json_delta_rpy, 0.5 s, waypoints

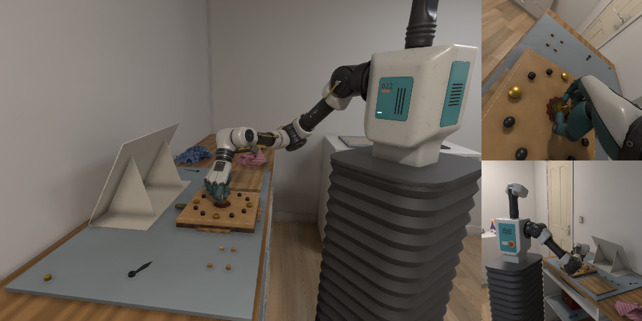R 410 -336 50, 0 -1 -100, 75 66 -1, 12, tips 17 28 106, 17 65 108, 7 45 63, -10 43 55, -22 42 51. Base. Camera 775 397 434, -49 -82 -28, -86 51 0

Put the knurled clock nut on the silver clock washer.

{"arm": {"position": {"x": 0.0, "y": -1.9, "z": -1.2}, "rotation": {"roll": 0.3, "pitch": -0.3, "yaw": -57.7}, "grip": 0.00, "thumb": {"thumb_x": -0.1, "thumb_y": 4.6, "thumb_z": -2.5}, "index": {"index_x": 1.3, "index_y": -7.8, "index_z": -2.4}, "middle": {"middle_x": 0.0, "middle_y": -0.7, "middle_z": -0.4}, "ring": {"ring_x": -0.1, "ring_y": 0.2, "ring_z": -0.3}, "little": {"little_x": 0.4, "little_y": 0.0, "little_z": 0.0}}}
